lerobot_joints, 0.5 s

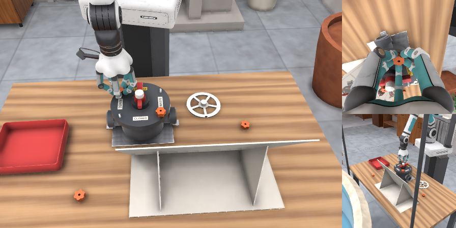R joints -14 15 138 0 26 -110, 395 84 126, 0 0 -100, -55 84 0, 21, tips 0 -18 146, 18 -6 146, 10 15 146, -12 15 146, -18 -6 146. Torso joints 726. Camera 969 345 724, -64 -11 -76, -17 99 1
{"j1.pos": -13.8, "j2.pos": 15.3, "j3.pos": 138.5, "j4.pos": 0.3, "j5.pos": 26.2, "j6.pos": -109.8, "grip.pos": 13, "thumb_x.pos": 0.0, "thumb_y.pos": -18.5, "thumb_z.pos": 146.0, "index_x.pos": 18.1, "index_y.pos": -5.7, "index_z.pos": 146.3, "middle_x.pos": 10.4, "middle_y.pos": 14.6, "middle_z.pos": 145.9, "ring_x.pos": -11.7, "ring_y.pos": 14.8, "ring_z.pos": 146.5, "little_x.pos": -18.0, "little_y.pos": -6.1, "little_z.pos": 146.4, "t1.pos": 726.1}

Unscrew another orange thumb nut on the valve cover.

{"j1.pos": -13.6, "j2.pos": 14.8, "j3.pos": 138.5, "j4.pos": 0.7, "j5.pos": 26.5, "j6.pos": -139.7, "grip.pos": 15, "thumb_x.pos": 0.0, "thumb_y.pos": -19.6, "thumb_z.pos": 146.0, "index_x.pos": 19.2, "index_y.pos": -5.7, "index_z.pos": 146.3, "middle_x.pos": 10.9, "middle_y.pos": 15.7, "middle_z.pos": 145.4, "ring_x.pos": -11.9, "ring_y.pos": 16.2, "ring_z.pos": 146.7, "little_x.pos": -19.4, "little_y.pos": -6.1, "little_z.pos": 146.5, "t1.pos": 726.2}
